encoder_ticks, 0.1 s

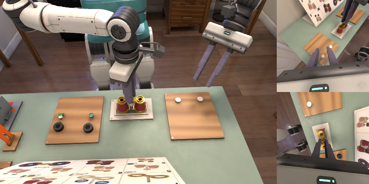R joints 81 2 -81 69 -101 95 1, 500 26 79, 0 -1 -100, 90 -44 0, 17. L joints 72 77 -77 113 -85 50 -17, 496 265 117, 41 -46 -79, -74 -67 0, 34. Torso joints 339. Base. Camera 890 24 559, -64 5 -76, 11 99 -3
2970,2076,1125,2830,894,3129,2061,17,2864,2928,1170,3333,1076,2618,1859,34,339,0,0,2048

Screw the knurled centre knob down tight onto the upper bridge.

2945,2079,1157,2841,859,3143,2367,0,2861,2928,1168,3332,1074,2614,1858,34,341,0,0,2048
